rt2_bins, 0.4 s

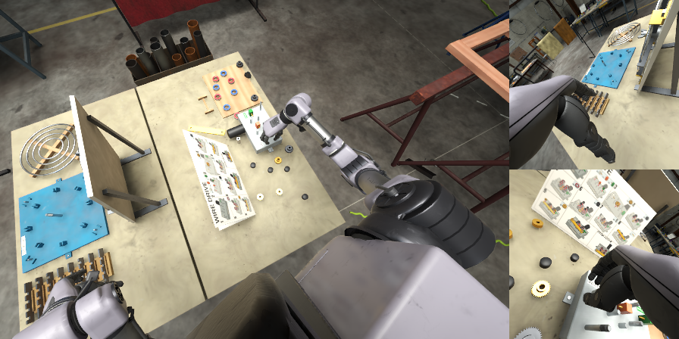R 441 -354 110, 1 -1 -100, 36 93 0, 24, tips 15 27 125, 22 66 125, 5 66 125, -11 40 64, -27 38 58. L 380 393 288, 0 0 -100, -78 -63 0, 96, tips 15 12 123, 26 -105 124, 5 -106 125, -16 -106 122, -40 -102 103. Base. Camera 199 -34 842, 24 -21 -95, -66 -75 0

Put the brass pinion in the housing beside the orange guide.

0 89 130 107 128 130 75 192 128 128 128 128 128 128 128 128 128 128 128 129 128 128 129 128 128 128 128 128 128 0 128 128 128 128 128 128 128 128 128 128 128 128 128 128 128 128 128 128
